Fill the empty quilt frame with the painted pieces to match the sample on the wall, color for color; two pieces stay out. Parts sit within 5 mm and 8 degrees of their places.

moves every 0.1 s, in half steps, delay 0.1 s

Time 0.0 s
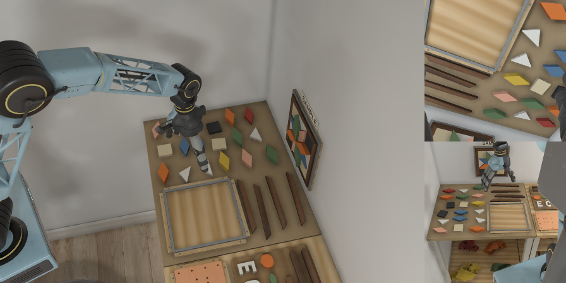C550 R468767475500600500449500586153t500408676i530590678m500590678r470590678e396636408

hold
Ri500503499r500503499
Ri500513494r500513494
Ri500520490r500520490
Ri500527483r500527483
Ri500521485r500521485
Ri500513490r500513490
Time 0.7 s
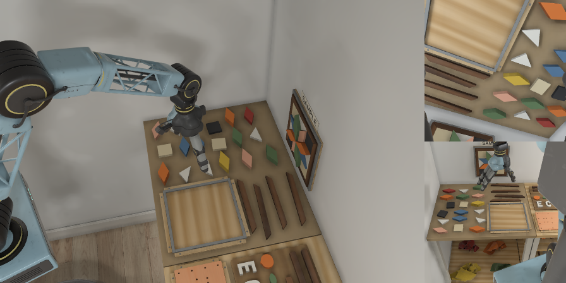C550 R468767475500600500449500586153t500407676i530615665m500590678r470615665e396636408

Ri500507494r500507494
hold
hold
R504502498500496500500t500504500m500497500
R510504493500488500500t500507500i500502498m500493500r500502498
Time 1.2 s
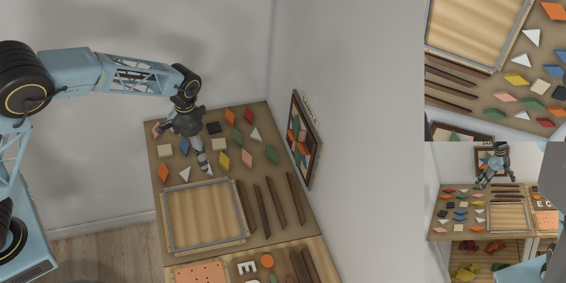C550 R468767475500600500449500586153t500408676i530622659m500590678r470622659e396636408

R521508481500476500500t500510500m500490500
R535512469500462500500t500510499m500490499
R548516461500450500500t500509499m500490499
R558520455500444500500t500508500m500490500
R560520452500442500500t500507500m500490500
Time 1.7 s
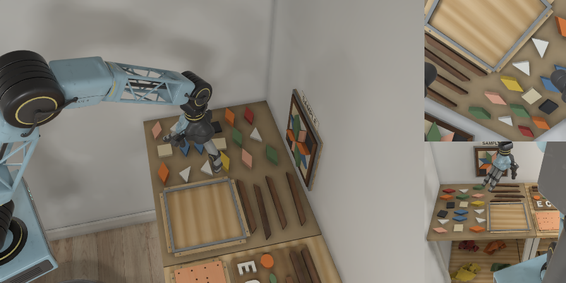C550 R477770468500600500424500565129t500422676i530622660m500574678r470622660e401639404

R561520451500440500500t500506500m500490500
R560522449500440500500t500507500m500489500
R560522452500440500500t500507499m500489500
R556520454500444500500t500508499m500489500
R550516460500448500500t500508500m500489500
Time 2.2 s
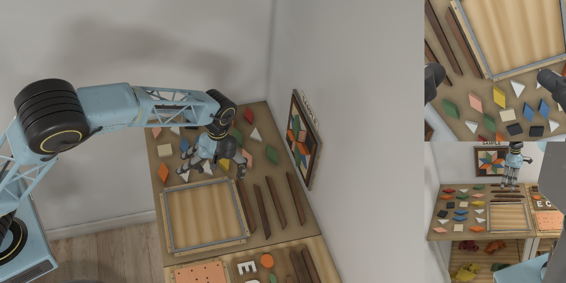C550 R493775455499600500401499514102t500432676i530622660m500557678r470622660e414647393

R538512468501458498500t500509500m500489500
R525510479501472498500t500509500m500489500
R514504491500486497500t500509500m500489500
R504502498t500509500m500488500
Rt500509500m500488500
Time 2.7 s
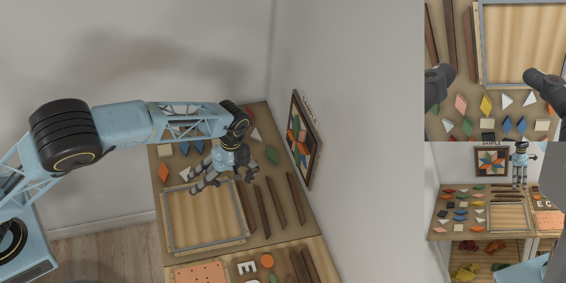C550 R501778449500600500401500486074t500444676i530622660m500541678r470622660e420653386

Rt500510500m500488500
Rt500511500m500489500
Rt500512500m500489500
Rt500512500m500489500 B508500500
Rt500512500m500495500 B521500500
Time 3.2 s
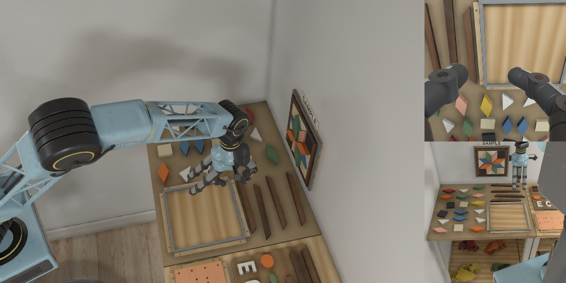C550 R501778449500600500401500486041t500459676i530622660m500523678r470622660e420653386

Rt500512500m500495500 B534500500
Rt500512500 B537500499
Rt500512500m500498500 B529500499
Rt500503499m500494498
Rt500512495i500499500m500480491r500499500
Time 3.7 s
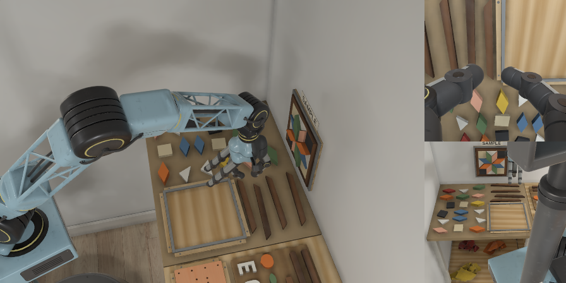C550 R514779456500600500401500487018t500476676i530622660m500517678r470622660e433653394

Rt500503500i500503497m500501500r500503497
Rt500502501
Rt500497501m500508503
Rt500508497i500502498m500487495r500502498
Rt500500501i500504496m500502501r500504496
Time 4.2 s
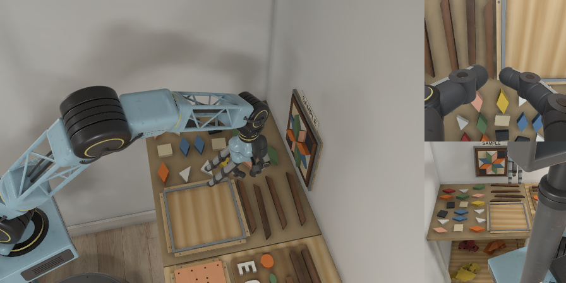C550 R514778456500600500401500487011t500480675i530620661m500514677r470620661e433653394

Rt500502500i500504496m500499500r500504496
Rt500498502i500505496m500509503r500505496
hold
Ri500505496r500505496
R502506501i500504496r500504496
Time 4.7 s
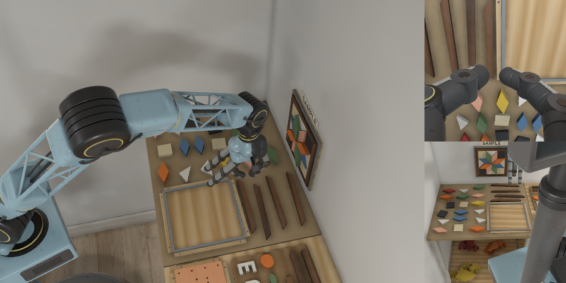C550 R514778456500600500401500487011t500481676i530622660m500515677r470622660e433653394

R504518501i500502498r500502498
R512540504
R520562507
R526584509
R530598510
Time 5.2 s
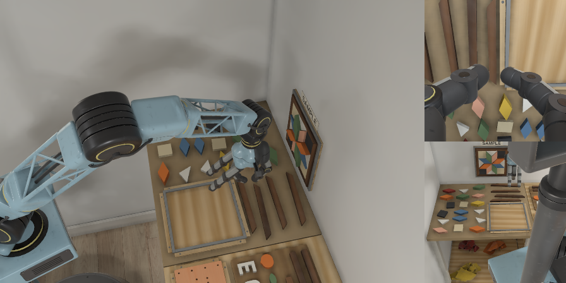C550 R517788457500600500401500487012t500481676i530625657m500516678r470625657e438657395

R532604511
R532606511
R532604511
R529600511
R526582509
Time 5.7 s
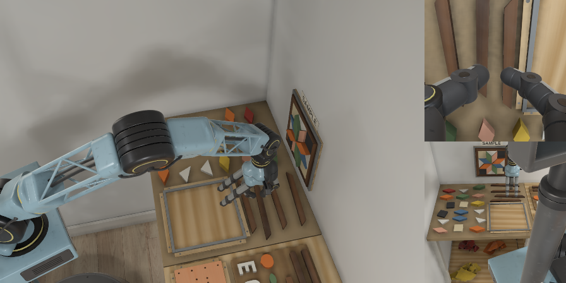C550 R525816460499600500401499487012t500481676i530625657m500516678r470625657e453675400

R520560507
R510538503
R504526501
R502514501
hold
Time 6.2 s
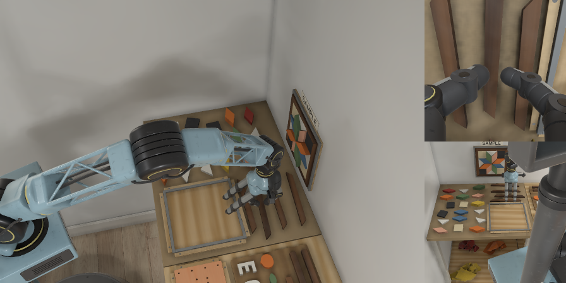C550 R529829461500600500401500487012t500481676i530625657m500516678r470625657e459686403

hold
hold
R500500507
R499500514
R500498527
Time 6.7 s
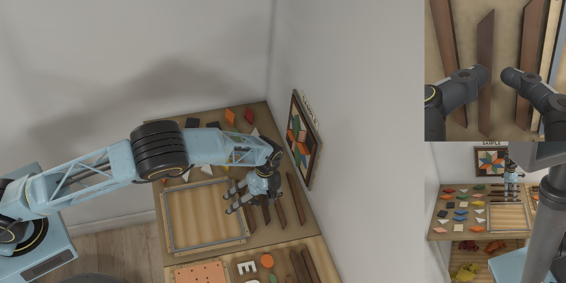C550 R529829462500600500401500487012t500481676i530625657m500516678r470625657e459687404

R502498534
R502500531
R502502521
R500500510
hold
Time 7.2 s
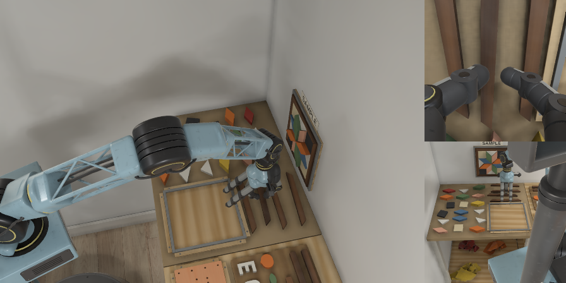C550 R529829469500600500401500487012t500481676i530625657m500516678r470625657e460688409

hold
hold
R501500506
R501500513
R501500523
R502498528
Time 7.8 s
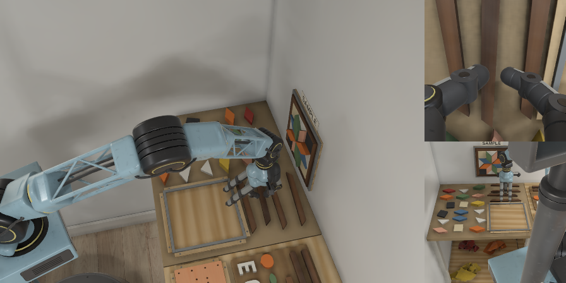C550 R529829470500600500401500487012t500481676i530625657m500516678r470625657e460689409

R501498526
R500500517
hold
hold
hold
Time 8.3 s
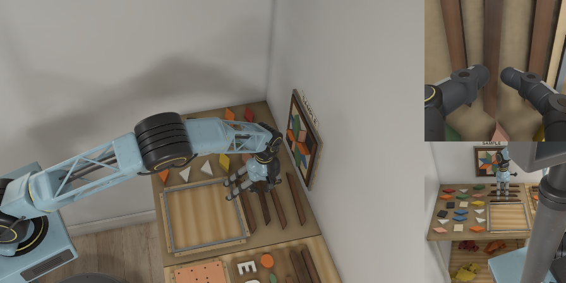C550 R529829476500600500401500487012t500481676i530625657m500516678r470625657e461690413

hold
R498508499
R497516498
R497522498
R497524498
R498520499
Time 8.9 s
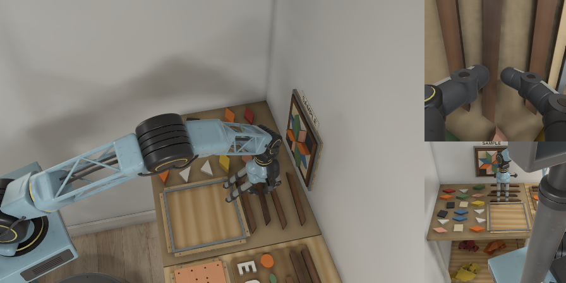C550 R529832475500600500401500487012t500481676i530625657m500516678r470625657e461691413

R500512500
R500504500
R500502500
hold
hold
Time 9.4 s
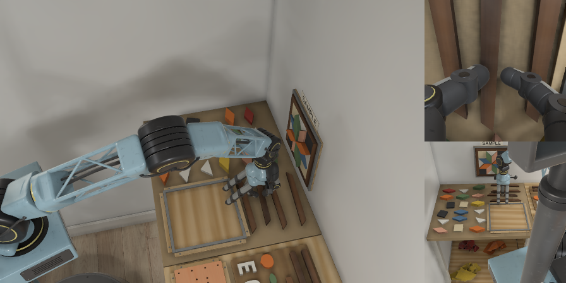C550 R529835475500600500401500487012t500481676i530625657m500516678r470625657e462693413

hold
R500502500
R500506500
R500510500
R500510500
R500510500
R498500499
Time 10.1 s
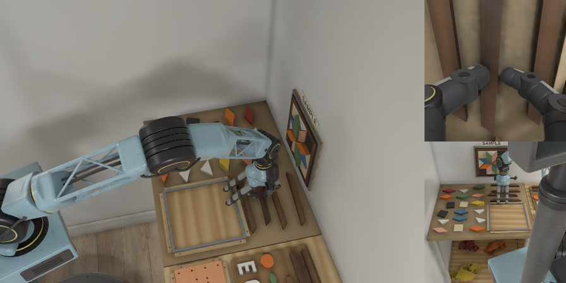C550 R529837475500600500401500487012t500481676i530625657m500516678r470625657e463694414

R498498499
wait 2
Rt500499500
hold
Rt500502500m500498500
Rt500505500m500496500
hold
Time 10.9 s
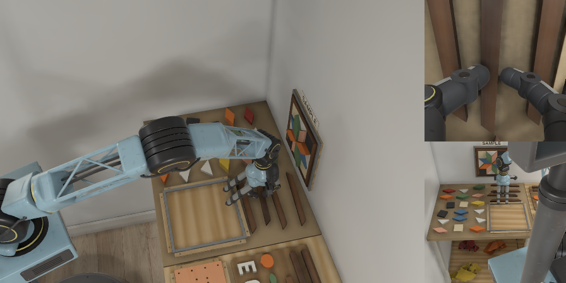C550 R529836475500600500401500487010t500482676i530625657m500515678r470625657e462694414

Rt500505500m500496500
Rt500505500m500496500
Rt500502500m500496500
Rt500499500m500496500
Rt500502499i500499501m500498499r500499501
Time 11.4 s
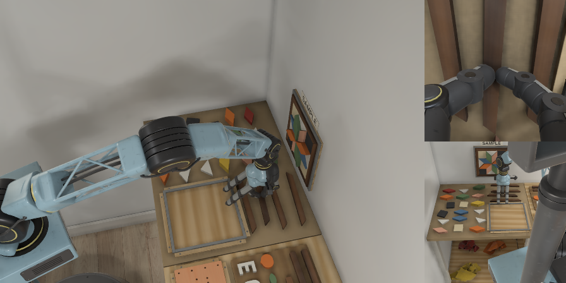C550 R529836475500600500401500487000t500487676i530625657m500509678r470625657e462694414

Rt500506498i500495504m500493497r500495504
Rt500509497i500493506m500489495r500493506
Ri500492506r500492506
R500496500i500492506r500492506
R500486500i500492506r500492506
R497470500500502500500i500492505r500492505
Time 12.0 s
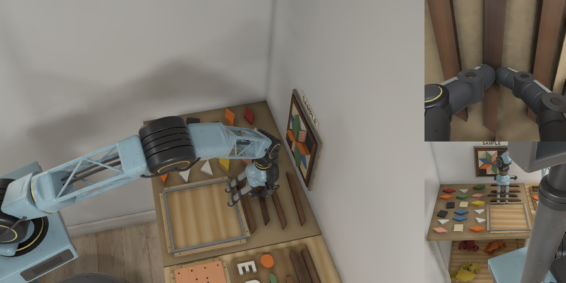C550 R529836475500600500401500487000t500488676i530615664m500509678r470615664e462694414

R492456501500506500500i500492505r500492505
R482456504500514500500i500492505r500492505
R462472507500530500500i500492505r500492505
R442488512499546502500i500492505r500492505
R419496515499558502500
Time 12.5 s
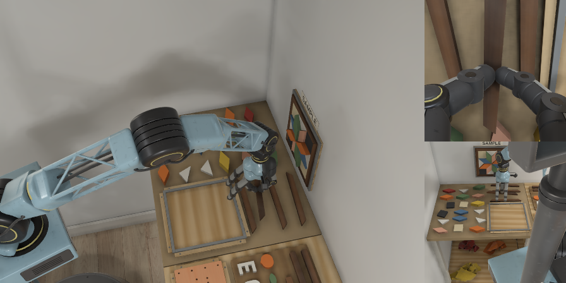C550 R525828476501600500400501499000t500488676i530603672m500509678r470603672e458685414

R408498517500564500500
R405498517500566500500
R404498516499566502500
R405498517499566502500
R405498517499566502500
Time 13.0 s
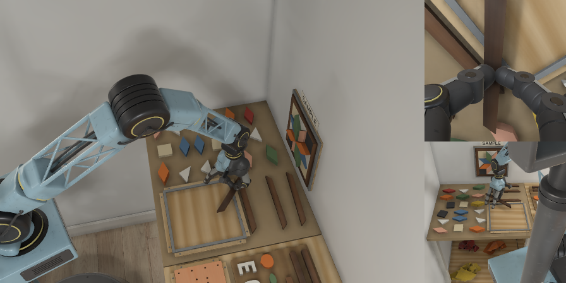C550 R502827480501600500416500554000t500488676i530598676m500509678r470598676e447671426

R405498517499566502500
R408500517499564502500
R415500515499562502500
R429502512500554500500
R451506509500538500500
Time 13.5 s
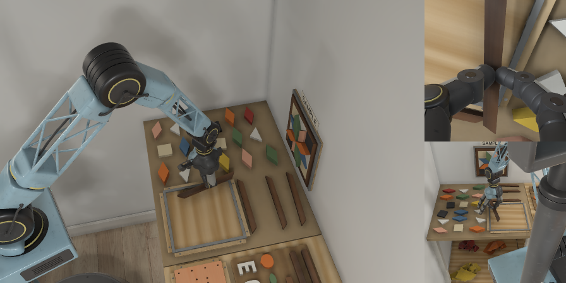C550 R477827484500600500461500592000t500488676i530598676m500509678r470598676e433660440

R472514504499522502500
R489522502
R497522500
R500512500
hold
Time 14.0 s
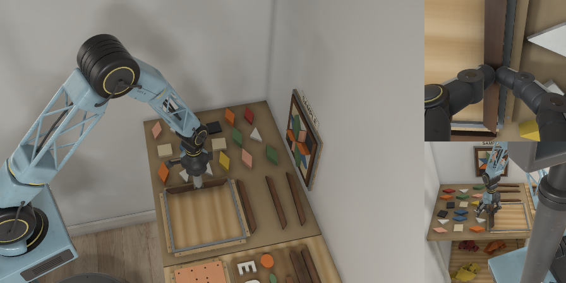C550 R470831486500600499480501598000t500488676i530598676m500509678r470598676e430661446

hold
hold
R500502500
R500504500
R500504500
R500506500
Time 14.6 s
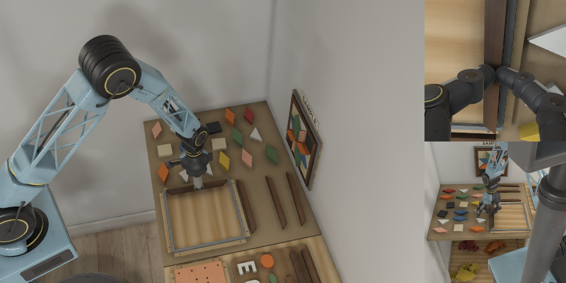C550 R470832486499600499480500598000t500488676i530598676m500509678r470598676e431661447

R500508500
R500508500
R500506500
R499506502
R498506503
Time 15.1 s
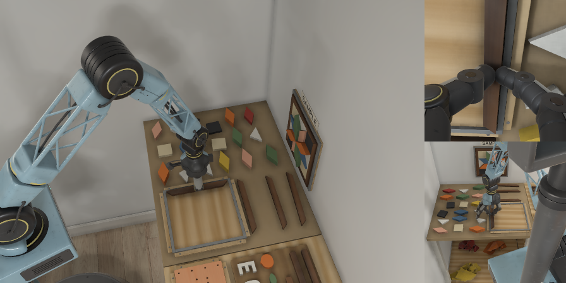C550 R470834486500600499480500598000t500488676i530598676m500509678r470598676e431662447

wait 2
R500500500
hold
Rt500507497i500502499m500490495r500502499
Rt500503498i500511493m500496497r500511493
Rt500496499i500515491m500503499r500515491
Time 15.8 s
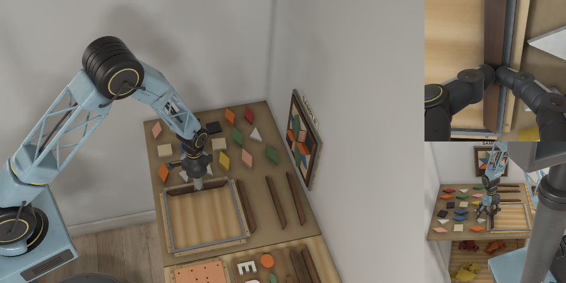C550 R470835486499600499480500598000t500488676i530598676m500509678r470598676e432663448

Rt500493500i500521486m500507500r500521486
Ri500515489m500508501r500515489
Ri500510492m500505501r500510492
hold
Ri500505496r500505496
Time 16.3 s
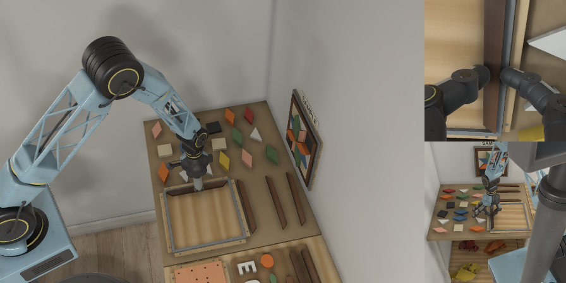C550 R470835486500600499480500598012t500482676i530620661m500516678r470620661e432663448

hold
hold
R500496500
R500484500
R504472498500498500500
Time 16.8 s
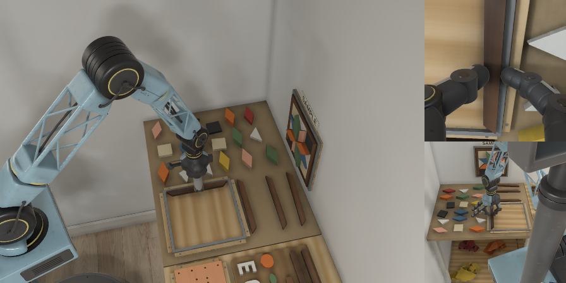C550 R470834486499600499480500598013t500481676i530624657m500517678r470624657e432663448

R511464495500492500500
R528466493500482500500
R550480489500466500500
R573496484500454503500
R594502480500444503500
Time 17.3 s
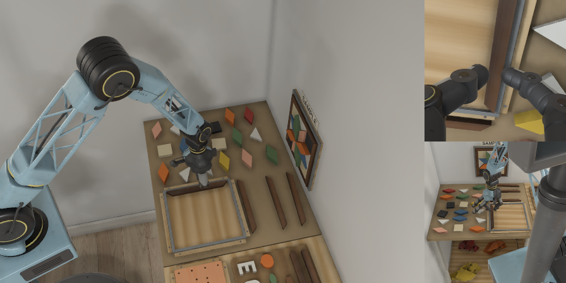C550 R475827485500600499466501594013t500481676i530625657m500517678r470625657e432660441

R608500475500438500500
R611500474501434498500
R609502476503436500500
R609502476503436500500
R609500476501436498500
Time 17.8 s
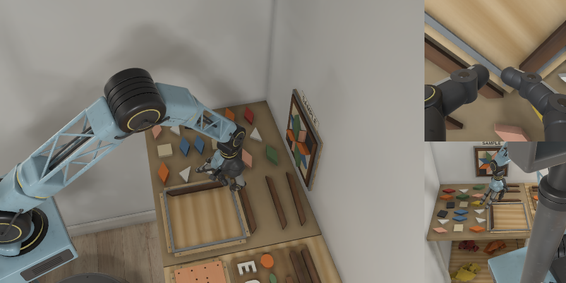C550 R503827479499600499421500561013t500481676i530625657m500517678r470625657e448672425

R609500476501436498500
R609502476501436498500
R605502475501438498500
R591500480501444498500
R568500485501456498500
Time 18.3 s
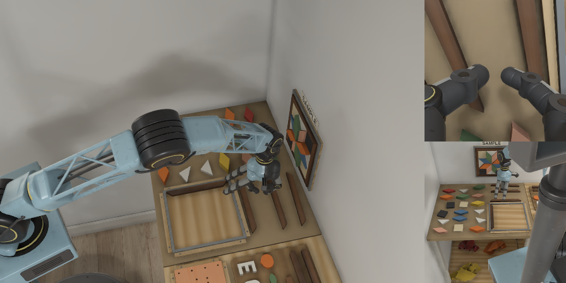C550 R532827472499600500400499506013t500481676i530625657m500517678r470625657e460690412

R543504492501470498500
R522508497501484498500
R507510500
hold
hold
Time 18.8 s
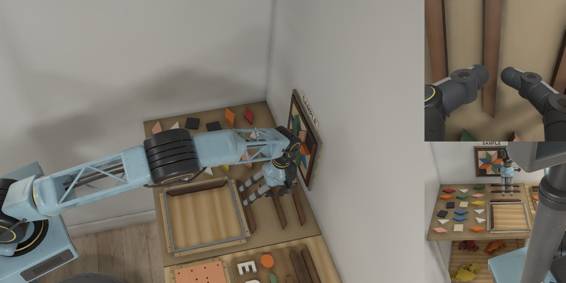C550 R543829470499600500402499481013t500481676i530625657m500517678r470625657e465699409

R500498500
hold
R500502500
R498510499
R497518498
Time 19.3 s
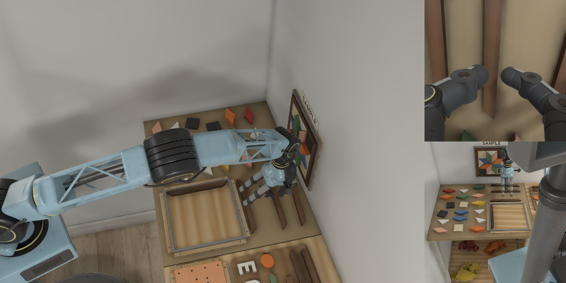C550 R542829470500600500402500482013t500481676i530625657m500517678r470625657e465699409

R497522498
R498522499498500499500
R499522502
R499518502
R500514500
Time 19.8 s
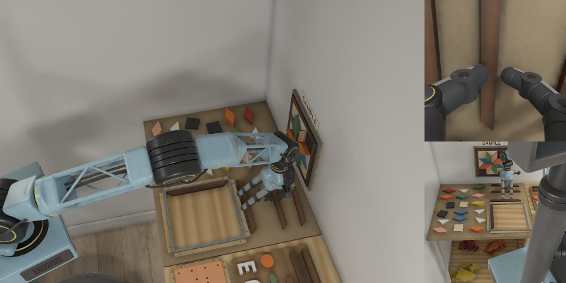C550 R542835470500600500402500482013t500481676i530625657m500517678r470625657e466701410

R500508500
hold
hold
Rt500501500m500499500
Rt500504500m500496500
Rt500505500m500495500
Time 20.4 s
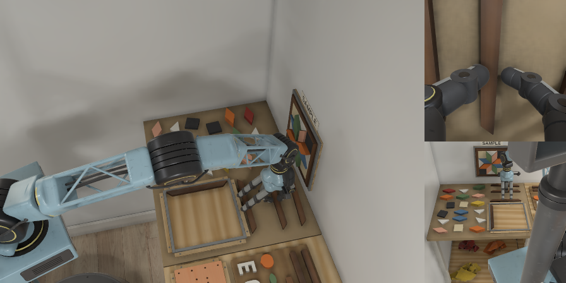C550 R542836470500600500402500482012t500481676i530625657m500516678r470625657e466702410

Rt500505500m500495500
Rt500505500m500495500
Rt500501500m500495500
Rt500501499m500499499
Rt500503499i500497502m500496498r500498502
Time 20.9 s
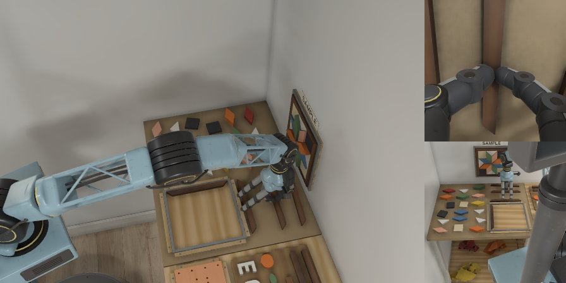C550 R542836470500600500402500482000t500487676i530625657m500509678r470625657e466702410

Rt500508498i500493506m500490496r500494505
Rt500509497i500493506m500489495r500493506
Rt500508497i500492506r500492506
Ri500492506r500492506
R500492500i500492506r500492506
R500478500i500492505r500492505
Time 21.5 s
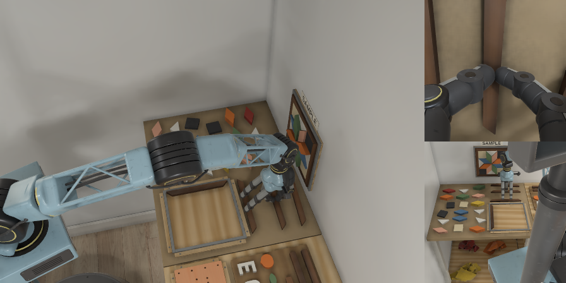C550 R542836470500600500402500482000t500487676i530614666m500509678r470615665e466702410

R498462499500504500500i500492505r500492505
R496454499500508500500i500493504r500492505
R491464498500522500500i500493504r500492505
R487482498500536500500
R481494496500550500500i500495502r500497501
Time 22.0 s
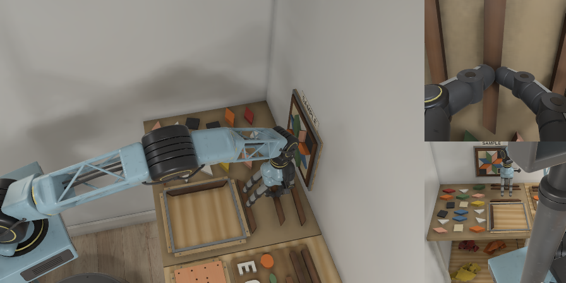C550 R541828470500600500401500490000t500487676i530602673m500509678r470603673e464696410

R475496497499560502500
R472498497499562502500i500497501r500499500
R472498497500562500500i500497501r500497501
R472500494500564500500
R472498494500564500500r500496501
